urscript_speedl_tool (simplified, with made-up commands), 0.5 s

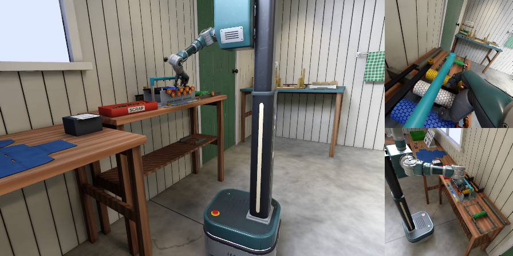R -97 81 1533, -26 92 31, 60 -10 80, 56, tips 16 11 124, 24 77 126, 7 88 125, -10 40 66, -22 40 59. Base. Camera 1015, -1 25 97, 100 4 0

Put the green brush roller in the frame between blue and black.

speedl(in_tool([-0.017, 0.103, -0.135, 0.03, -0.18, 0.01]), a=5)
rq_move(132)
set_thumb([0.001, 0.026, 0.002])
set_index([0.000, 0.000, 0.000])
set_middle([-0.001, -0.030, 0.002])
set_ring([0.000, 0.000, 0.000])
set_little([0.000, 0.000, 0.000])
set_base([0.000, 0.000, 0.000])
